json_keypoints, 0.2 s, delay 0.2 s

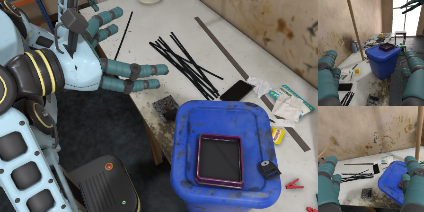R 321 -302 632, 93 22 -30, 13 -94 -32, 112, tips 19 -66 131, 19 66 131, -19 66 131, -19 -66 131. L 408 136 521, 31 -95 -7, -94 -31 -12, 112, tips 19 66 131, 19 -66 131, -19 -66 131, -19 66 131. Camera 227 -619 886, 22 58 -79, 88 -46 -8
{"right": {"points": [209.1, -329.3, 667.4, 312.3, -240.5, 652.6, 328.7, -364.3, 610.9], "thumb": [18.6, -65.8, 131.2], "index": [18.6, 65.7, 131.2], "middle": [-18.6, 65.7, 131.2], "ring": [-18.6, -65.7, 131.2]}, "left": {"points": [370.6, 249.9, 529.4, 346.1, 116.2, 513.1, 470.6, 156.4, 528.6], "thumb": [18.5, 66.1, 131.0], "index": [18.6, -66.2, 131.0], "middle": [-18.6, -66.2, 131.0], "ring": [-18.6, 66.2, 131.0]}}

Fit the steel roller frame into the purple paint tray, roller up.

{"right": {"points": [259.9, -348.5, 606.2, 330.9, -231.8, 614.1, 371.7, -325.3, 530.8]}, "left": {"points": [370.8, 249.6, 529.3, 346.4, 115.9, 513.0, 470.9, 156.1, 528.6]}}
